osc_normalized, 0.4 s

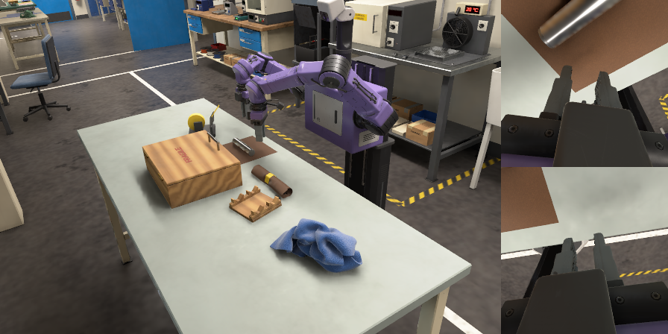R 365 -279 967, 0 1 -100, 4 -100 -1, 24. L 410 -77 947, 0 0 -100, -68 -73 0, 32. Base. Camera 1118 1264 1644, -38 -79 -48, -88 47 -8

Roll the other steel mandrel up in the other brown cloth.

[0.001, 0.095, -0.069, 0.000, 0.000, 0.000, 0.48, -0.097, 0.065, -0.012, -0.006, -0.001, 0.369, 0.39, 0.000, 0.000, 0.000]
